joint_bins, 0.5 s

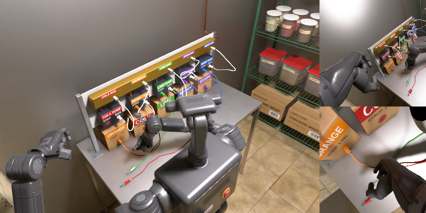R joints 51 25 -55 112 51 -92 146, 441 6 82, 9 81 -58, 34 -57 -75, 19, tips 17 23 107, 17 70 108, 6 44 74, -10 40 66, -21 40 59. L joints 68 81 -9 111 118 -81 12, 336 310 457, 21 -42 -88, -78 47 -41, 18, tips 17 -24 106, 17 -70 108, 6 -44 74, -10 -40 66, -21 -39 60. Torso joints 309. Base. Camera -333 405 1103, 61 -47 -64, -65 -76 -6

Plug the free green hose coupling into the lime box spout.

138 133 110 148 117 130 83 50 128 128 128 128 128 128 128 128 128 128 128 128 128 128 128 128 128 128 128 128 128 128 48 128 128 128 128 128 128 128 128 128 128 128 128 128 128 128 128 128 128 128
